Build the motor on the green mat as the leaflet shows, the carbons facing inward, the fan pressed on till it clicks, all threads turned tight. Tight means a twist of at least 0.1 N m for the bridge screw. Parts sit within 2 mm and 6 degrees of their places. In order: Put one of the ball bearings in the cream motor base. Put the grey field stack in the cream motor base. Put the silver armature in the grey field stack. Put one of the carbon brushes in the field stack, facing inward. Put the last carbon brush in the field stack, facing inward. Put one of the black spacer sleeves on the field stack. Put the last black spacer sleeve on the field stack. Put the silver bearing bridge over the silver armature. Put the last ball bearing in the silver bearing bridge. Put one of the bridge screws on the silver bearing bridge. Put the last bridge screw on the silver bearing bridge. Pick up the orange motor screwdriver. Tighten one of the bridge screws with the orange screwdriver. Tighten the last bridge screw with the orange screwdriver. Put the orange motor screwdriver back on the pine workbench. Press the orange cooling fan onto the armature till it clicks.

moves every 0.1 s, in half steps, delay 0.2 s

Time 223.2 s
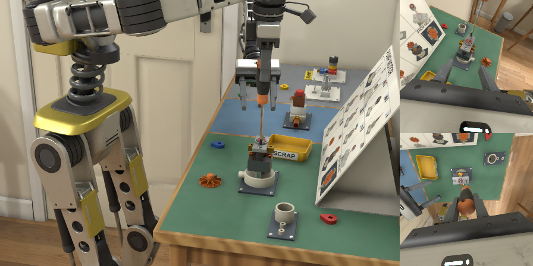C525 R542619584499600499518499402032e481575550 L543651617500561421400499499060e538593728

R499498502500390500500
R500500500500392500500
R500500500500392500500
R497500500500390500500
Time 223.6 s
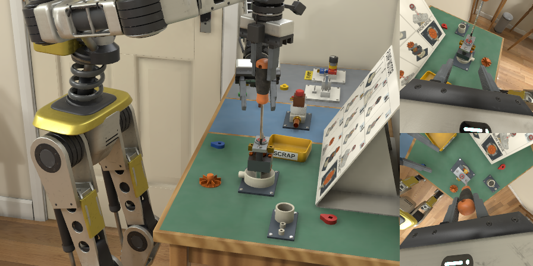C525 R542619584500600499590499456032e481576549 L543651617500561421400499499060e538593728

R497500500500390500500
R499500502500392500500
R500500500500392500500
R498500499500390500500
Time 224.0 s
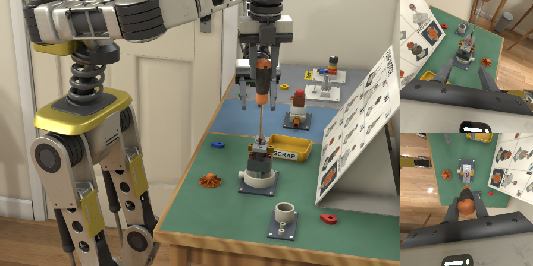C525 R542619584501600499596499527032e480578549 L543651617500561421400499499060e538593728

R498500499500390500500
R498498499500392500500
R498498499499392502500
R500500500500398500500
